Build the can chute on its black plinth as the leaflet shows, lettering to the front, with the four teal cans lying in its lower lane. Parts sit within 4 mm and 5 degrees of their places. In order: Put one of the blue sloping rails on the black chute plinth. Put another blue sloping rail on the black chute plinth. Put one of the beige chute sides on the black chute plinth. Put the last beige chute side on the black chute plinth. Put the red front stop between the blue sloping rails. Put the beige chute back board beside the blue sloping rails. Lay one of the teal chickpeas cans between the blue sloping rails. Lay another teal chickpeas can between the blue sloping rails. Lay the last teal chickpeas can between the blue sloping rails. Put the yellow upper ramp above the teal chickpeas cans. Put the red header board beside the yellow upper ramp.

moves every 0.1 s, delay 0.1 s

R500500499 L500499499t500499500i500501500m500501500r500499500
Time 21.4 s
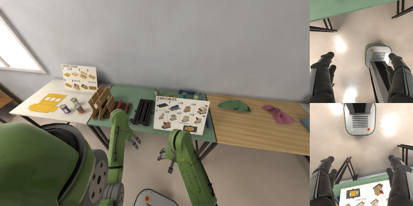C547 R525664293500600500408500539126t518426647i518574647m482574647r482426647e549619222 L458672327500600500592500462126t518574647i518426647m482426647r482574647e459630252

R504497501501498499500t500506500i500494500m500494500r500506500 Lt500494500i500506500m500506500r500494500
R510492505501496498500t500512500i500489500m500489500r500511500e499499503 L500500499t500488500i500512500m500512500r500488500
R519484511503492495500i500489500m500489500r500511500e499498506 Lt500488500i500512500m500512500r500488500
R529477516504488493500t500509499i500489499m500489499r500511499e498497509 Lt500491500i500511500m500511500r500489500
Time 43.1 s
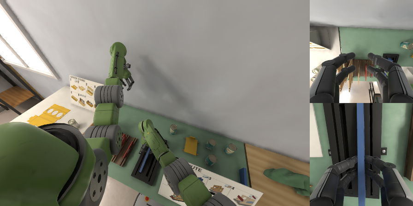C547 R492706323504599483409511540008t518489646i518513646m482514646r482490646e524624268 L452625406500600500593500462029t518522646i518477646m482477646r482523646e456578329

R500503497497500501500
R500503498497500501500
R501504498498500501500
R501504498
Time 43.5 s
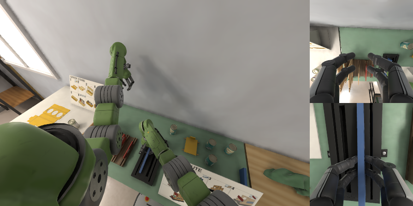C547 R491708323503598480409511539008t518489646i518513646m482514646r482490646e523622270 L452625406500600500593500462029t518522646i518477646m482477646r482523646e456578329

R501504499
R501503499
R502503500
R502502500499501500500
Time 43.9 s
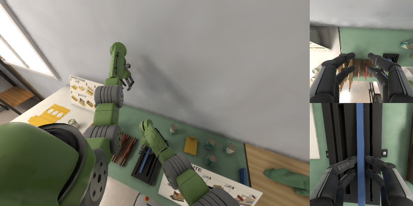C547 R491709324503598480409511539008t518488646i518512646m482513645r482489646e523621272 L452625406500600501593500462029t518522646i518477646m482477646r482523646e456578330

Rm500476488
R502502499
R502502499500500500500
R501499499
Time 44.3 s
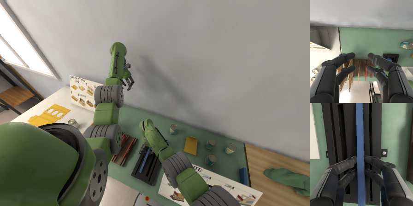C547 R491709324503598479409511540008t518488646i518512646m482513645r482489646e523620273 L452625406500600500593500462029t518522646i518477646m482477646r482523646e456578330

hold
hold
hold
R501499498
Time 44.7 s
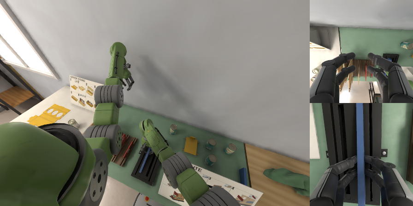C547 R491708324503598479409511540008t518488646i518512646m482513645r482489646e523620272 L452625406500600500593500462029t518522646i518477646m482477646r482523646e456578330

hold
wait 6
Ri500477488m500478490
R501500498t500508497i500488495m500489496r500512495
R502502499t500499500i500499500m500499500r500500501
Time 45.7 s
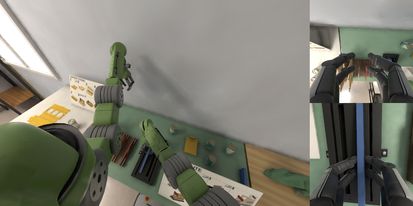C547 R491708324503598479409511540008t518488646i518512646m482513645r482489646e523621272 L452625406500600500593500462029t518522646i518477646m482477646r482523646e456578329

Ri500501500m500501500r500499500
Rt500499500i500502500m500502501r500499500
R502502498t500499499i500503499m500503500r500499499
Ri500502500
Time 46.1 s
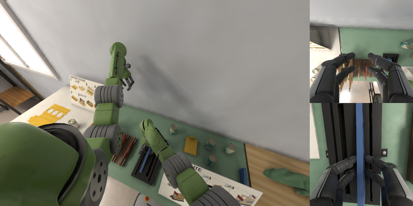C547 R491709324503598479409511540013t518485647i518514646m482513644r482486647e523620273 L452625406500600501593500462029t518522646i518477646m482477646r482523646e456578330

Ri500501500m500504501
Rm500504502
Rm500505502
hold
R502496498m500506503
R502489498t500499500i500501500m500507503r500499500
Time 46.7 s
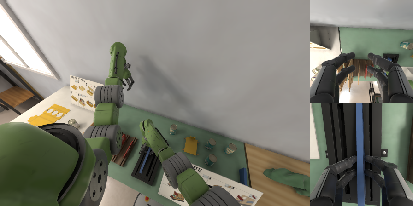C547 R491709324503598479409511540015t518484646i518515646m482514644r482486646e523621272 L452625406500600500593500462029t518522646i518477646m482477646r482523646e456578330

R503478499t500494500i500506500m500512502r500492500
R504468500m500505500
R514466502501500500500t500495501i500506501m500502500
R528470504502500500500m500498500
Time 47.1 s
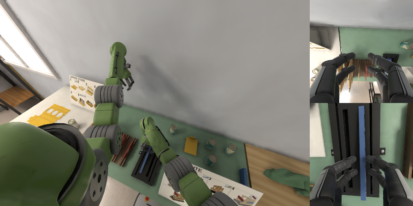C547 R493699324502598480409510540025t518479646i518520646m482524647r482480646e526622268 L452625406500600500593500462029t518522646i518477646m482477646r482523646e456578329

R540477506502499500500
R548481507502499500500
R552485508503499500500
R554488508503499500500
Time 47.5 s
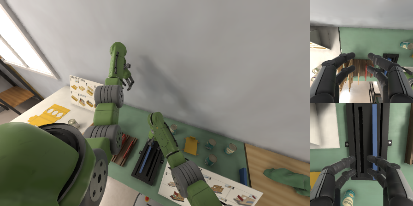C547 R509690328502599484408508539028t518478647i518522647m482522647r482478646e535625264 L452625406500600500593500462029t518522646i518477646m482477646r482523646e456578330

R553489508503499500500
R553488508503500500500
R553488507503500500500
R553489507503499500500
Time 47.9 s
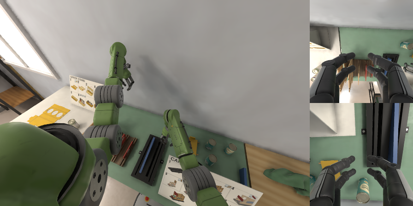C547 R531685331501599488408505539028t518478647i518522647m482522647r482478646e544626261 L452625406500600500593500462029t518522646i518477646m482477646r482523646e455578329

R553490508503499500500
R554489508503499499500
R553488508503500499500
R553489507503500500500
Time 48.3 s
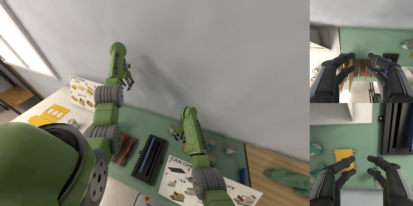C547 R553681335500600493408503538028t518478647i518522647m482522647r482478646e552624262 L451625406500600500593500462029t518522646i518477646m482477646r482523646e455578329

R552489507503499500500
R552489507503499500500
R548489507503500500500
R542491505503500500500
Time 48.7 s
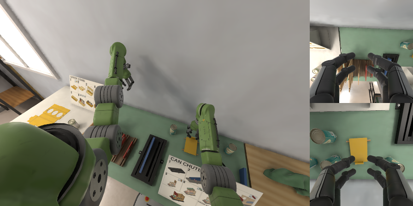C547 R575677338500600497407501538028t518478647i518522647m482522647r482478646e561621265 L451625406500600500593500462029t518522646i518477646m482477646r482523646e455578329

R532493504
R521495502502500499500
R511497500
hold
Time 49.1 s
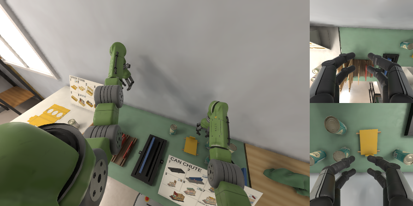C547 R586674340500600500407500538028t518478647i518522647m482522647r482478646e565620266 L451625406500600500593500462029t518522646i518477646m482477646r482523646e455578329

hold
R500499499
hold
B499497500
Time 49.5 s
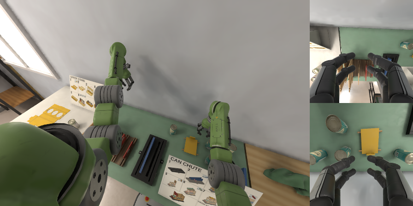C547 R587674340500600500407500538028t518478647i518522647m482522647r482478646e565620266 L451625406500600500593500462029t518522646i518477646m482477646r482523646e455578329

B495491500
B489482500
B482472500
B477463500
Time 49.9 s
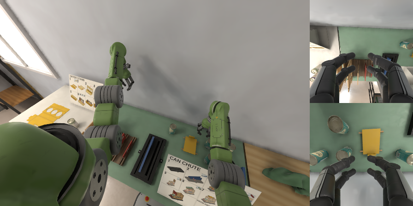C548 R587674339501600499407501538028t518478647i518522647m482522647r482478646e568620261 L452626405500600500593499462029t518522646i518477646m482477646r482523646e458578325

B473455500
B469449500
B466445500
B465442499
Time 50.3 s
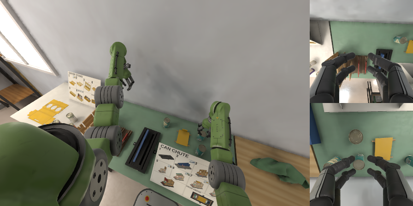C547 R587674340500600500407500538028t518478647i518522647m482522647r482478646e567620263 L452625405500600501593500462029t518522646i518477646m482477646r482523646e458578326

B464440499
B464440500
B464442500
B467446500
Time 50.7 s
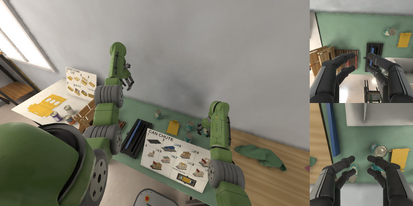C547 R587674340500600500407500538028t518478647i518522647m482522647r482478646e567620263 L451625406500600500593500462029t518522646i518477646m482477646r482523646e457578326

B469450500
B473456500
B477463499
B483472499
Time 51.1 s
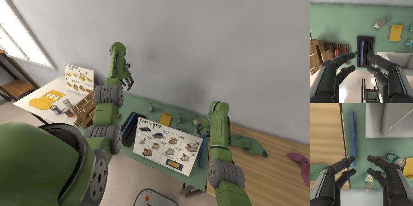C547 R586674341500600500407500538028t518478647i518522647m482522647r482478646e565620266 L451624406500600501593500462029t518522646i518477646m482477646r482523646e455578329

B489481500
B495490500
hold
hold
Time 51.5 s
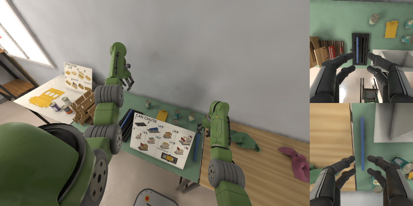C547 R586674341500600500407500538028t518478647i518522647m482522647r482478646e564620268 L451625407500600501593500462029t518522646i518477646m482477646r482523646e454578331

hold
hold
hold
hold
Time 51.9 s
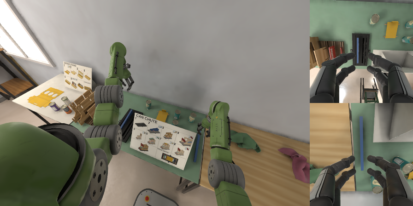C547 R587674340500600500407500538028t518478647i518522647m482522647r482478646e565620265 L451625405500600500593500462029t518522646i518477646m482477646r482523646e456578328

hold
hold
hold
hold
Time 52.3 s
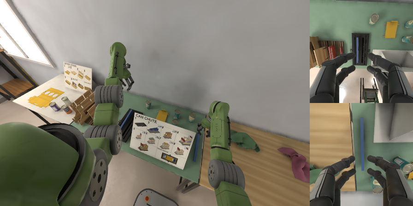C547 R587674340500600500407500538028t518478647i518522647m482522647r482478646e565620266 L451625406500600501593500462029t518522646i518477646m482477646r482523646e455578330

R499508499
R499519499
R499534500
R499544501501499500500
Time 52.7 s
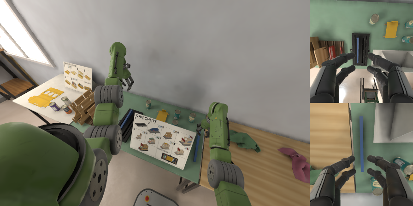C547 R586680341500600500407500538028t518478647i518522647m482522647r482478646e565622266 L451625406500600500593500462029t518522646i518477646m482477646r482523646e455578329

R499544500
R499536499
R500523499501500500500
R500515498
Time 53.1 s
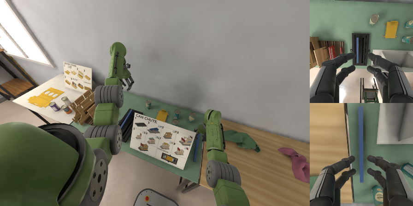C547 R586696341500600499407500537028t518478647i518522647m482522647r482478646e565625267 L451625406500600500593500462029t518522646i518477646m482477646r482523646e455578329

hold
R500502498
hold
hold
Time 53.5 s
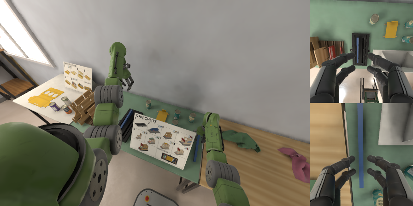C547 R586699341500600500407500537028t518478647i518522647m482522647r482478646e565626267 L451625406500600500593500462029t518522646i518477646m482477646r482523646e455578329

R502505501
R503511503500501500500
R503519503
R503523501t500504500i500497500m500497500r500502500
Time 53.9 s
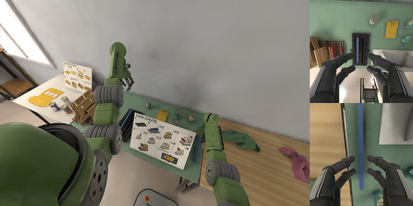C547 R586702342500600500407500537028t518478647i518522647m482522647r482478646e566625270 L451625406500600500593500462029t518522646i518477646m482477646r482523646e455578329

R502520499t500506500i500495500m500495500r500504500
R501513498t500506500i500495500m500495500
R500506498t500506500i500495500m500495500r500504500
Rt500506500i500495500m500495500r500504500
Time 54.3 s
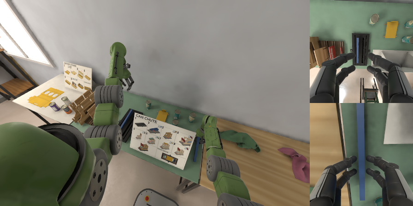C547 R587710343500600499407500538018t518484647i518518647m482518647r482481646e566624271 L451625406500600500593500462029t518522646i518477646m482477646r482523646e455578329

Rt500506500i500495500m500495500r500504500
Rt500506500i500495500m500495500r500504500
Rt500501499i500499500m500499500r500504500
Rr500504500
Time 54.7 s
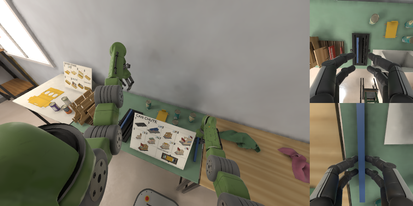C547 R587710343500600500407500538011t518488648i518515647m482514647r482485646e566624271 L451625406500600500593500462029t518522646i518477646m482477646r482523646e455578329

Ri500500499r500505500
Rt500506498i500493498m500493498r500504499
Rt500512495i500483493m500483493r500513494
Rt500518492i500474488m500474488r500522489
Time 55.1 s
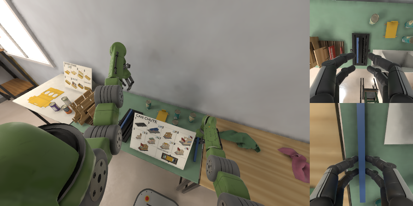C547 R587710343500600500407500538010t518488647i518514647m482514647r482488647e566624271 L451625406500600500593500462029t518522646i518477646m482477646r482523646e455578329

Rt500520491i500472486m500473486r500525487
Rt500519491i500473486r500524487
hold
hold
R501490498 Lt500496500i500504500m500504500r500496500
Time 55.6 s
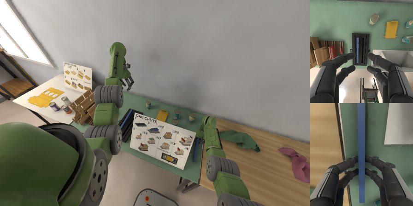C547 R587710343500600500407500538008t518489646i518513647m482512647r482488646e566624271 L451625406500600500593500462029t518522646i518477646m482477646r482523646e455578329

R501480498
R501464499 Lt500499500i500501500m500501500r500499500
R500452498 Lt500495498i500507498m500507498r500493498
R500444499 Lt500499500i500501500m500501500r500499500
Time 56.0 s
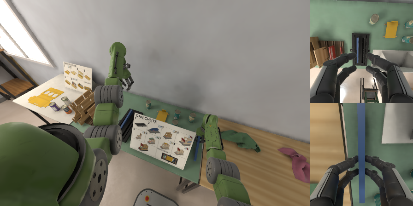C547 R587700343500600501407500538008t518489647i518513647m482512647r482488646e565625268 L451625406500600500593500462023t518519646i518480646m482480646r482520646e455578329

R500443498 Lt500496499i500505499m500505499r500495499
R500442499 Lt500494498i500509497m500509497r500491497
R501442499 Lt500502501i500499501m500499501r500501501
R501441500
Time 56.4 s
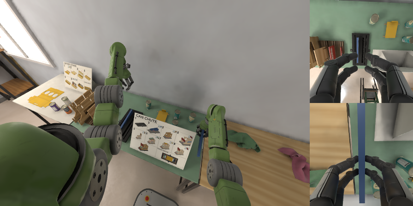C547 R587677343500600501407500538008t518489646i518513647m482512647r482488646e565620268 L451625406500600500593500462011t518514645i518487644m482487644r482513644e455578329

R501442499 Lt500505502
R500442499
R500443498
R500447498
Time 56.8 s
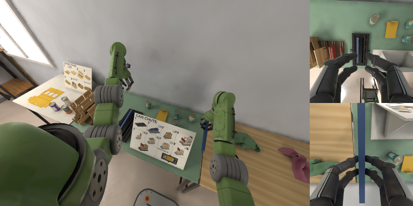C547 R587653343500600501407500538008t518489646i518513647m482512647r482488646e566609270 L451625406500600500593500462020t518518647i518482646m482482646r482518646e455578329

R501455498
R501468499
R501480499
R501490498
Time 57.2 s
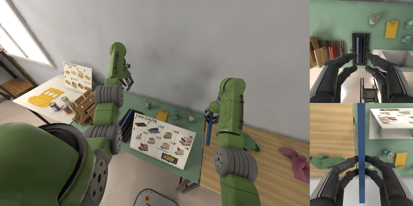C547 R587637343500600501407500538008t518489646i518513647m482512647r482488646e566599272 L451625406500600500593500462020t518518647i518482646m482482646r482518646e455578329

R501496498
hold
hold
hold
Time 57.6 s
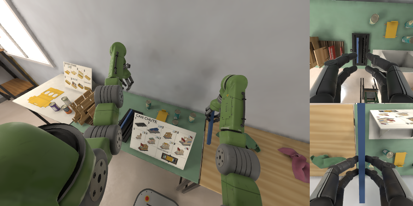C547 R587636343500600500407500538008t518489646i518513647m482512647r482488646e566598272 L451625406500600500593500462020t518518647i518482646m482482646r482518646e455578329

hold
B500502500
B500507500
B501514500
B502522500
B502530500
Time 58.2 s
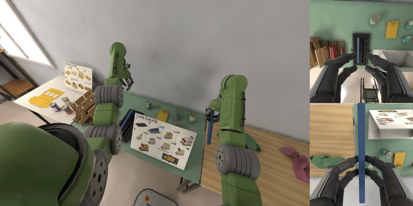C547 R586636343500600500407500538008t518489647i518513647m482512647r482488646e564598274 L451624406500600501593500462020t518518647i518482646m482482646r482518646e452578331

B503537500
Rr500525486 B503543500
B503548500
B503553499
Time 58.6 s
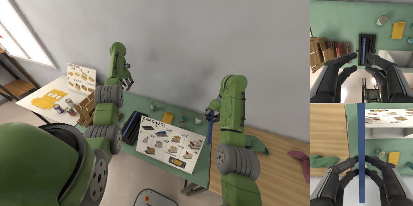C547 R587636343500600500407500538008t518489646i518513647m482512647r482489646e563598273 L451625406500600501593500462020t518518647i518482646m482482646r482518646e452578331

B504557499
B505560500
B505561500
B504562500
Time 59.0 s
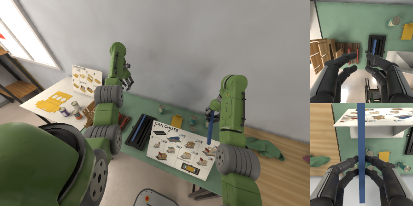C547 R587636343500600500407500538008t518489646i518513647m482512647r482489646e563598274 L451625406500600501593500462020t518518647i518482646m482482646r482518646e452578331

B504562500
B504561500
B504559500
B504556500
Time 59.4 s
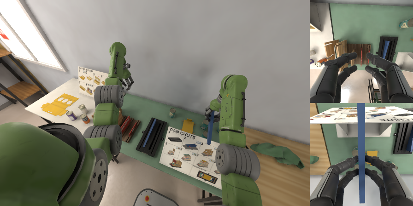C547 R587636343500600500407500538008t518489646i518513647m482512647r482489646e564598273 L451625406500600500593500462020t518518647i518482646m482482646r482518646e453578330

B504551500
B503546500
B503540500
B503534499
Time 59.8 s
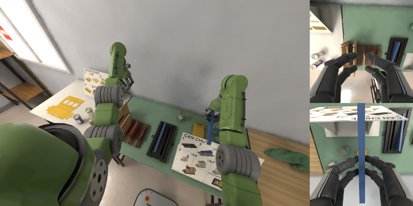C547 R587636342500600500407500538008t518489646i518513647m482512647r482489646e566598272 L452625405500600500593500462020t518518647i518482646m482482646r482518646e455578329

B502527500
R502499497 B501520500
B501512500
hold
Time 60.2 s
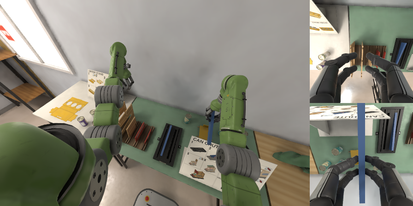C547 R588635342500600500407500538008t518489646i518513647m482512647r482489646e567598271 L452625405500600500593500462020t518518647i518482646m482482646r482518646e456578329

hold
hold
hold
hold
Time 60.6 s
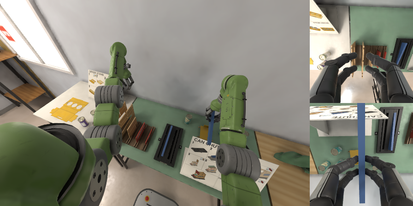C547 R587636343500600500407500538008t518489646i518513647m482512647r482489646e566598272 L452625406500600500593500462020t518518647i518482646m482482646r482518646e455578329

hold
R491499499 L497504493501500500500
R483499499499501500500 L496509485502500499500
R469499500499501501500 L493518473504500498500
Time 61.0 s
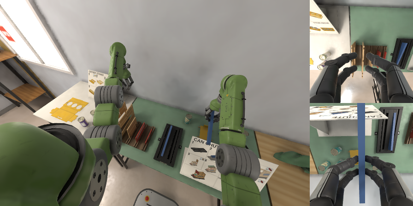C547 R585636343500600500407500538008t518489646i518513647m482512647r482489646e565598272 L451626404500600501593500462020t518518647i518482646m482482646r482518646e455582326

R457500501499502502500 L489524464505499498500
R450503501499502501500 L487530458506499498500
R450508502499502501500t500517492e488502504 L486531457506499497500e495546456
R457519502e482495497 L486533458506499497500e496546457
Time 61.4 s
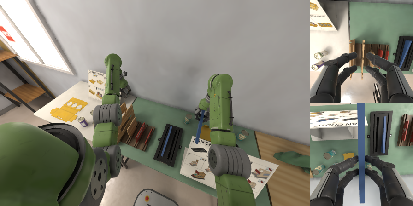C547 R567637344499600498408500540008t518489646i518513647m482512647r482489646e557599273 L446636391503599510593501463020t518518647i518482646m482482646r482518646e452600308

R465530502501500500500e491495497 L487534460505499498500e497540457
R473540501e492500496 L490536464504500498500e499534460
R478547499503499500500 L492536470504500498500
R481550498504499499500 L495532482
